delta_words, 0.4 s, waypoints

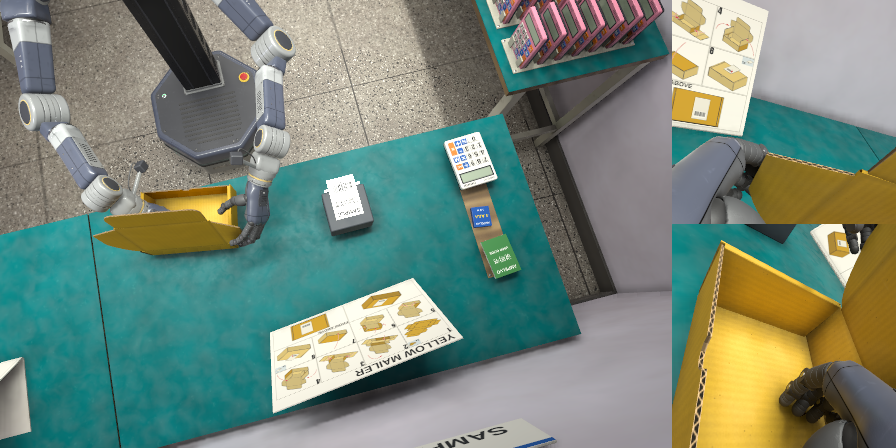R -444 1140 224, 0 100 -1, 92 0 -40, 69, tips 15 5 125, 21 89 125, 4 89 125, -13 90 122, -28 91 108. L -270 1000 193, -77 53 -36, -43 -2 90, 71, tips 15 -4 124, 21 -89 125, 4 -89 125, -13 -91 122, -28 -91 108. Base. Camera 1937, 0 98 19, 100 0 0

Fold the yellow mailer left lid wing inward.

R left 2 down 12 away 1 tipaway 1 tipleft 1 close 1t501503500m500505502r500500500l500500500 L left 5 down 6 away 16 ccw 15 open 1t500500500i500500500m500500500r500502499l500499500 B500500500
